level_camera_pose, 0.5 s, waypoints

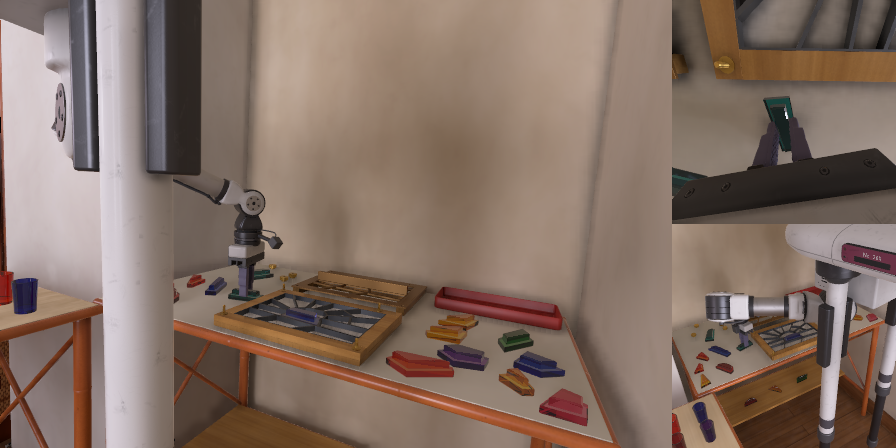R -212 273 930, 0 100 1, -21 1 -98, 16. Base. Camera 297, 1 10 100, 100 -6 0
R447568482500600501479501402016 B500500500

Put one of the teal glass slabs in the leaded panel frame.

R449556480500600501478501403000
